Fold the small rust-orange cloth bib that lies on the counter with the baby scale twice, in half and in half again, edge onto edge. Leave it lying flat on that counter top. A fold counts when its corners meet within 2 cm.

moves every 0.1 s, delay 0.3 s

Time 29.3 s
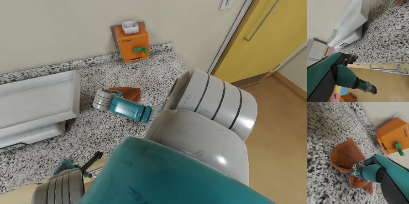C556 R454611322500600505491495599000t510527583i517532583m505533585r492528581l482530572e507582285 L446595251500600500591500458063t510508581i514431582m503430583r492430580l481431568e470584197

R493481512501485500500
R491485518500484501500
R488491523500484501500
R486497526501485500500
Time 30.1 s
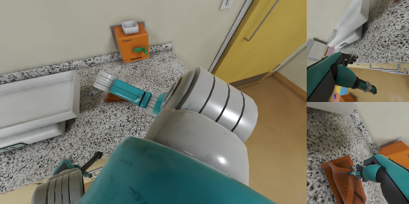C556 R447604334498600506458494590000t510527583i517532583m505533585r492528581l482530572e506577295 L446595251500600500591500458063t510508581i514431582m503430583r492430580l481431568e470584197

R492521514501485501500
R496520508501486500500
R499512503500491500500
R501504500
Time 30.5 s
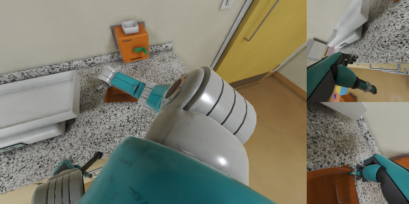C556 R444609347496600506439493579000t510527583i517532583m505533584r492528581l482530572e503570302 L448594254500600500590500456063t510508581i514431582m503430583r492430580l481431568e472583199

hold
hold
hold
hold
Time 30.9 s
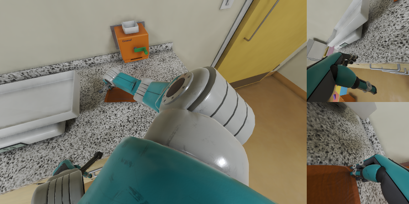C556 R444614349495600505431493572000t510527583i517532583m505532584r492528581l482530572e500568303 L448594254500600500590500456063t510508581i514431582m503430583r492430580l481431568e472583199

hold
R502498497
hold
R501499498
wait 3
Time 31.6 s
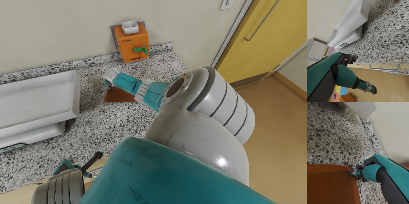C556 R444614349495600505431493572000t510527583i517532583m505532584r492528581l482530572e501568303 L448594254500600500590500456063t510508581i514431582m503430583r492430580l481431568e472583199

Rt502518493i496492496m498493496r499502500l499502501
R501499499t501505497i497500499m498502498r498511502l498507501
R500499500t501491499i499511500m499514500r498517500l498518501
R498498501t502485499i500514499m500515499r500515499l500517500
R497497502t501483499i500514499m501515499r501511499
R497496502i499510499m501512499r501507499
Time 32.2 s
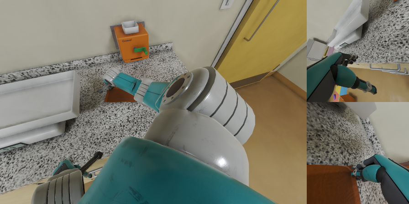C556 R444614349495600505431493572000t508528583i514535583m502532584r491531581l481532573e500568303 L448594254500600500590500456063t510508581i514431582m503430583r492430580l481431568e472583199

R497494502t500496500i499506499m501508499r501504500l501503499
R497492502m501505499
R498486501t500501501
R499482499i499498500m501501500
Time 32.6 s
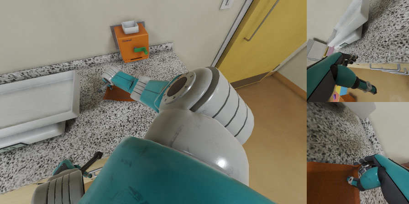C556 R442613351495600505431493572027t510513581i514550582m502549582r491547580l481549573e498566304 L448594254500600500590500456063t510508581i514431582m503430583r492430580l481431568e472583199

R501486498
Ri499496501m501499501
Ri499495501m501499501
Rm501499501
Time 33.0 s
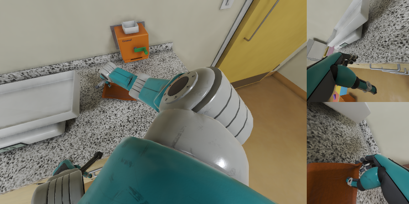C556 R441609352495600505431493572031t510512582i514554582m503553582r492549580l482551572e497565305 L448594254500600500590500456063t510508581i514431582m503430583r492430580l481431568e472583199

Ri498495500m501499500
hold
Ri499496500m501500500
Ri499496500
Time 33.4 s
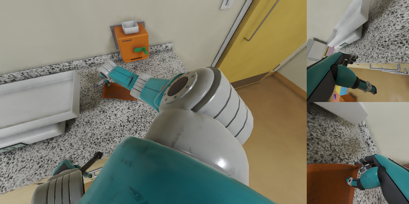C556 R441607352495600505431493572027t510513582i514550583m503549583r492549580l482551572e498565305 L448594254500600500590500456063t510508581i514431582m503430583r492430580l481431568e472583199

hold
R504502496
R507505494i499496499
R508508494
R507510495
R505510495m501503501
R503508496
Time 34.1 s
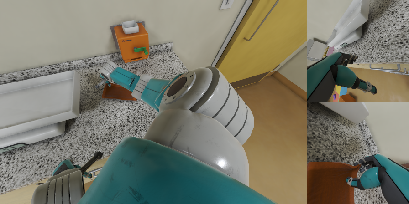C556 R442609351495600505431493572026t510513582i514549583m503548583r492549580l482551572e500566305 L448594254500600500590500456063t510508581i514431582m503430583r492430580l481431568e472583199

hold
Ri498497500
Rm501504501
hold
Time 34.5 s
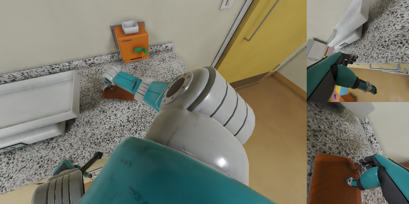C556 R444613350495600505431493572025t510513582i514548583m503547582r492549580l482551572e501568304 L448594254500600500590500456063t510508581i514431582m503430583r492430580l481431568e472583199

Ri500504500m500499500
Ri500506500m500499500
Ri500506500
Ri500506500m500499500
Ri500506500
Ri500506500
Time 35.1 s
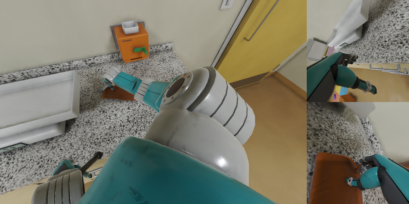C556 R444613350495600505431493572028t510513582i514552583m502548583r492549580l482551572e501568304 L448594254500600500590500456063t510508581i514431582m503430583r492430580l481431568e472583199

Ri500506500
Ri500506499
Ri500506499
Ri500506499
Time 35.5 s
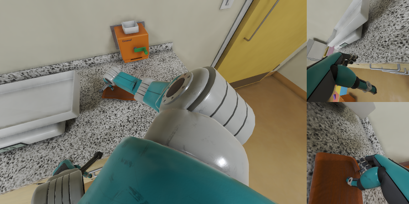C556 R444613350495600505431493572031t510513582i514560583m502548583r492549580l482551572e501568304 L448594254500600500590500456063t510508581i514431582m503430583r492430580l481431568e472583199

Ri500505499
Ri500505499
Ri500505499
Rt501507500i500497501m500504500r500505500l501502500
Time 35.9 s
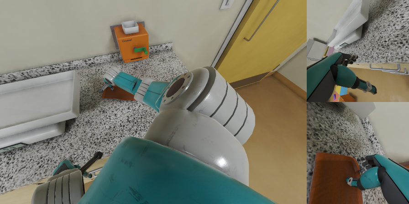C556 R444613350495600505431493572035t510513582i514568582m502548583r492549580l482551572e501568304 L448594254500600500590500456063t510508581i514431582m503430583r492430580l481431568e472583199

Rt500509499i500496501m501506501r500506501l501504499
Rt501510499m501506501r500506500l501505499
Rt501510499m500506501r500506500
Rt501509498i500503499m500506500r500506500l501502500
Rt501509498m500505500r500506500
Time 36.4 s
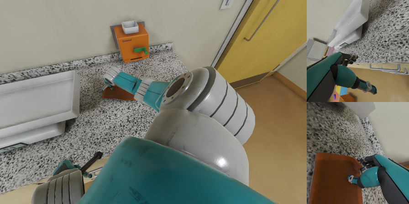C556 R444613350495600505431493572030t510519582i514566583m503552584r492554581l483554572e501568304 L448594254500600500590500456063t510508581i514431582m503430583r492430580l481431568e472583199

Rt501507498m500505500r500506499l500501500
Rt501505499m500505499r500506499l500502500
Rm500505499
Rm500504499l500502500
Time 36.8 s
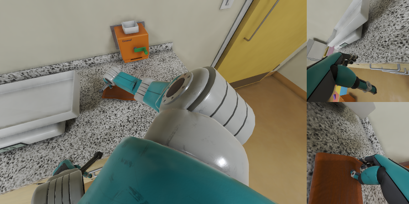C556 R444613350495600505431493572023t512530580i514566583m503559584r492561581l483556571e501568304 L448594254500600500590500456063t510508581i514431582m503430583r492430580l481431568e472583199

Rm500504500r500501500l500502500
Rm500503500r500501500l499502499
Rl499503499
R500499499501500500500
R498498501503500502500l500501500
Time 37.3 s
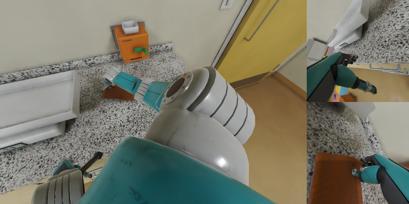C556 R444613350495600505431493572023t512533579i514567583m503566583r492566580l483560571e501568304 L448594254500600500590500456063t510508581i514431582m503430583r492430580l481431568e472583199

R496496504505500504500
R494494505507500506500l500501500
R494493505508500507500
R495491504506500506500l500502499
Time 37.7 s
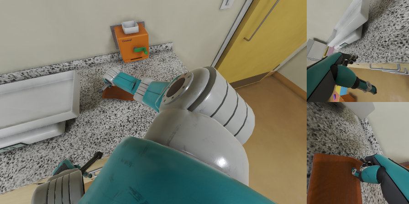C556 R443613351493599508431490572024t512533579i514567583m503567583r492567580l482562570e500568303 L448594254500600500590500456063t510508581i514431582m503430583r492430580l481431568e472583199

R497488503502500502500l499503499
R498481502495500495500
R499478500490500491500l500501499
R500484499492500494500l500501500
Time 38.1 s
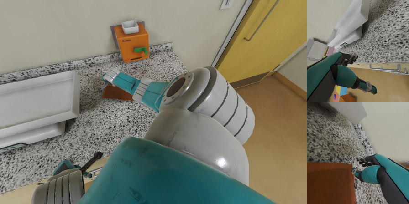C556 R440610354485598517433478571024t512533579i514567583m503567583r492567580l482564570e499568303 L448594254500600500590500456063t510508581i514431582m503430583r492430580l481431568e472583199

hold
Rl500499501
Rl500499500
R504498497500498499500t498485503i500493501m500491500r500492500l500494503
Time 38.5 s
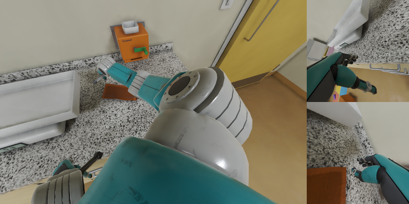C556 R440604354494600507431491572024t512533579i514567583m503567583r492567580l482566569e497563306 L448594254500600500590500456063t510508581i514431582m503430583r492430580l481431568e472583199

R512496496500492499500t497470503i500491500l500494502
R522495495500485498500t498473502r500493500
R533494493499481498500
R539494492498480498500i500500499e543499511
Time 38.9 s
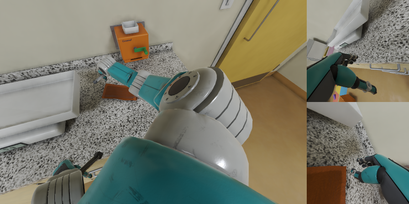C556 R441604354494600506429492570026t511527581i514563584m503562583r492563580l482562571e497563306 L448594254500600500590500456063t510508581i514431582m503430583r492430580l481431568e472583199

R542496491499481498500
R542498491499481497500
R541500491498481497500
R539502491498480498500
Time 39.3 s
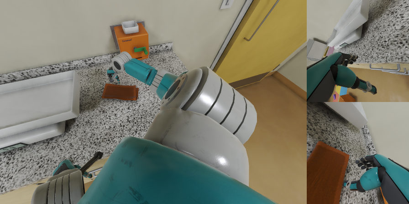C556 R455602352496600503413495549043t510504582i514558583m503558583r492558580l482559572e512564310 L448593254500600500590500456063t510508581i514431582m503430583r492430580l481431568e472583199

R531502492499480498500
R522502494499483498500
R512501497499490499500
R504499498
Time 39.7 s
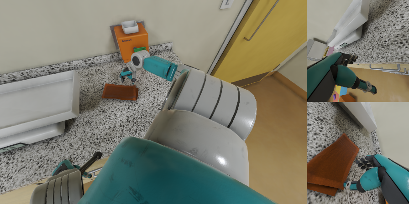C556 R471602349499600501402499522044t510504582i514558583m503558583r492558580l482559571e528561312 L448593254500600500590500456063t510508581i514431582m503430583r492430580l481431568e471583199

hold
hold
R499510497500498501500
R497520496501495503500
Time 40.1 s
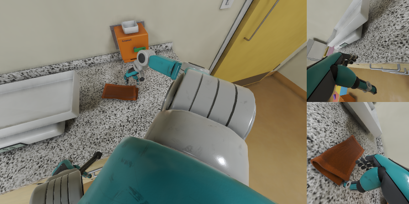C556 R475603348500600500400500510044t510504582i514558583m503558583r492558580l482559571e531559312 L448593254500600500590500456063t510508581i514431582m503430583r492430580l481431568e471583199

R496523496501494504500
R498521497500495504500
R499516498500497503500
R500509498
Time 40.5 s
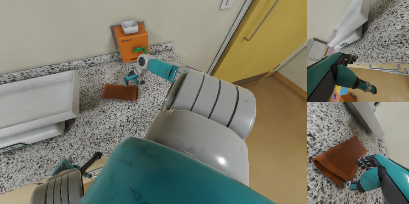C556 R474608347497600500400497505044t510504582i514558583m503558583r492558580l482559571e529562311 L448593254500600500590500456063t510508581i514431582m503430583r492430580l481431568e471583199

R501503498
hold
hold
hold
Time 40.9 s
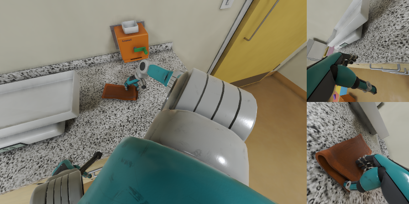C556 R474614347494600500400494501044t510504582i514558583m503558583r492558580l482559571e525565309 L448593254500600500590500456063t510508581i514431582m503430583r492430580l481431568e471583199

R499499498t500504500i500495500m500495500r500495500l500493501
R498499498
R498499498t500505500i500495500m500495500r500495500l500494500
R498499499t500504500i500495500m500494500r500495500l500496500
R497499499t500504500i500495500m500494500r500495500l500496500
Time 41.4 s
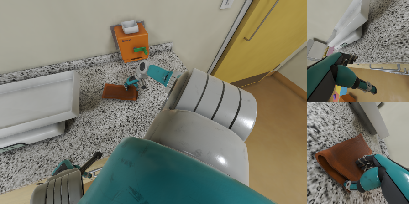C556 R473615347494600500400494502040t510506582i514556583m503556583r492556580l481556572e524565309 L448593254500600500590500456063t510508581i514431582m503430583r492430580l481431568e471583199

R497499498t500504500i500495500m500494500r500495500l500495500
R497499498t500504500i500495500m500494500r500495500l500495500
R497499498t500505500i500495500m500494499r500495500l500495500
R498499498t500505500i500495500m500493499r500495500l500495500
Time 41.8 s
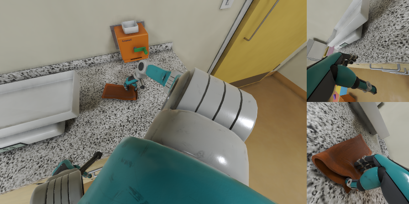C556 R472615347494600500400494502030t510510582i514550583m503550583r492550580l481549572e523565309 L448593254500600500590500456063t510508581i514431582m503430583r492430580l481431568e471583199

R498499498t500505500i500495500m500494500r500495500l501494500
R498499498t500505500i500494500m500495500r500495500l501494500
R497499498t500506500i500494500m500495500r500495500l500494500
R497499498t500506500i500494500m500494500r500495500l500494500
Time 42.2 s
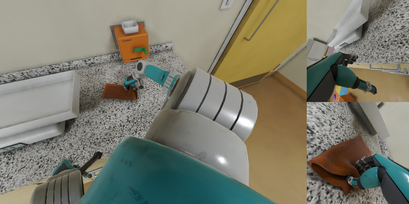C556 R471615347494600500400494502019t510515582i514544583m503543583r492544580l481543572e522565309 L448593254500600500590500456063t510508581i514431582m503430583r492430580l481431568e471583199

R498499498t500506500i500493500m500494500r500495500l500494500
R498500498t500507499i500493499m500494499r500495500l501494500
Rt500508499i500493498m500493499r500495500l501495500
Rt500509499i500493498m500493499r500495500
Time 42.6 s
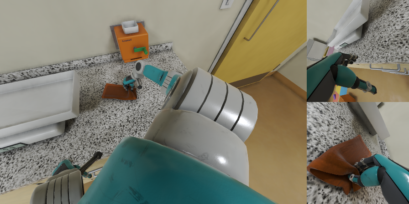C556 R469615347494600500400494502008t510520583i514538583m503537583r492538580l482536572e521565309 L448593254500600500590500456063t510508581i514431582m503430583r492430580l481431568e471583199

R500498499t500504499r500494500
R500495499m501497498
R501492498t501514496m501495497
R504492495t501521493i499493497m501493496
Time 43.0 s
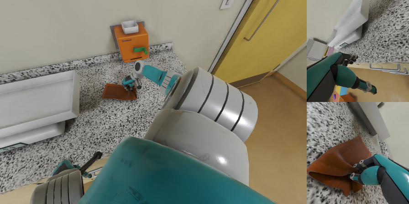C556 R465616345494600500400494500003t510520584i515534583m502534585r492532581l482530573e517566308 L446595251500600500591500458063t510508581i514431582m503430583r492430580l481431568e470584197

R506494492t502525491i498491496m501492496
R507497490
R507501490
R505503493
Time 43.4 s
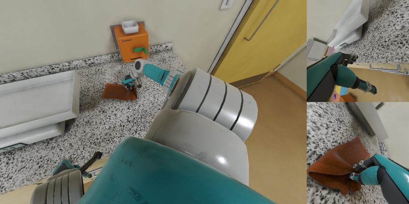C556 R469612346494600500400494501001t510522583i515533583m502533584r492529581l482530572e522565310 L448593254500600500590500456063t510508581i514431582m503430583r492430580l481431568e471583199

R502504496
hold
hold
hold
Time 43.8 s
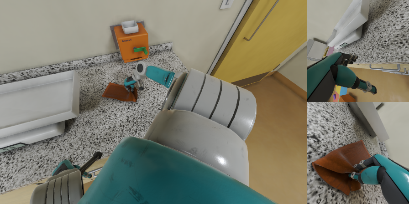C556 R468614341494600500400494500001t510523583i514534583m504533584r492529581l482530572e523566307 L446594251500600500591500458063t510508581i514431582m503430583r492430580l481431568e470584197

R501493498
R501487498
R501484497
R501482496
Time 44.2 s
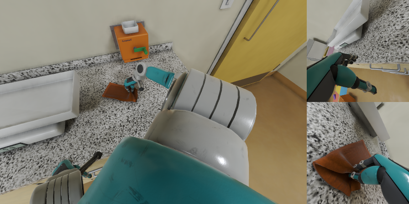C556 R471613343494600500400494502001t510523583i514534583m504533584r492529581l482530572e526566308 L448593254500600500590500456063t510508581i514431582m503430583r492430580l481431568e471583199

R501483496
R500486497
R500492497
hold
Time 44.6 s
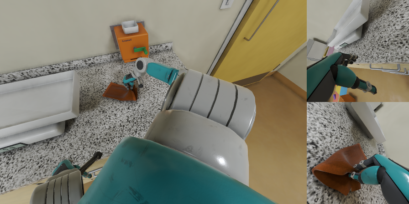C556 R471607343494600500400494502001t510523583i514534583m504533584r492529581l482530572e529563309 L448593254500600500590500456063t510508581i514431582m503430583r492430580l481431568e471583199

hold
hold
hold
R502503500500502500500
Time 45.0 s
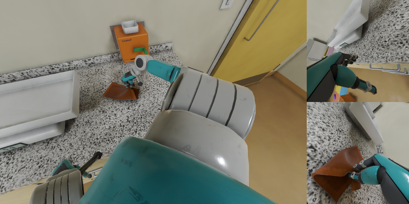C556 R471604342494600500400494502001t510523583i514534583m504533584r492528581l482530572e531562310 L448593254500600500590500456063t510508581i514431582m503430583r492430580l481431568e471583199

R503507501500505499500
R503510501500506499500
R502511500500506499500
R502512500500506499500
R502512499501506499500
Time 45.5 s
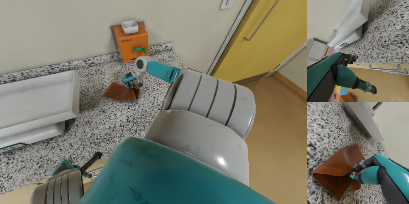C556 R472606343495600500400495506001t510523583i514534583m504533584r492528581l482530572e531562310 L448593254500600500590500456063t510508581i514431582m503430583r492430580l481431568e471583199

R501509499501506499500
R501506499500505499500
R501503498500503500500
hold
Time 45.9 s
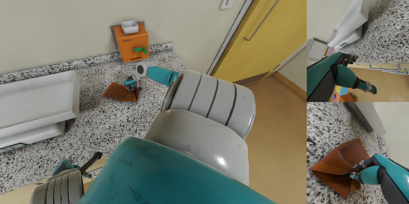C556 R472612344496600501401496515001t510523583i514534583m504533584r492528581l482530572e530564308 L448593254500600500590500456063t510508581i514431582m503430583r492430580l481431568e471583199

hold
R500499499
hold
hold
hold
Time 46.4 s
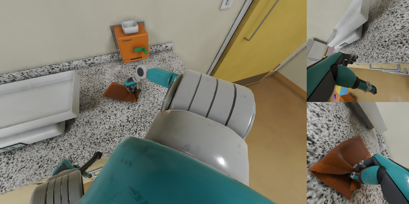C556 R472613344497600501402496519001t510523583i514534583m504533584r492528581l482530572e530565308 L448593254500600500590500456063t510508581i514431582m503430583r492430580l481431568e471583199

R502498498l499502500
R503498498t501513496i500497499m499500499r499507501l497507502
R504498498t500494499i500513501m498515500r497521502l496519502
R504498498t500481499i500524500m499522499r498527501l498526500
R504498498t500478499i500523499m500523498r501524499l502523498
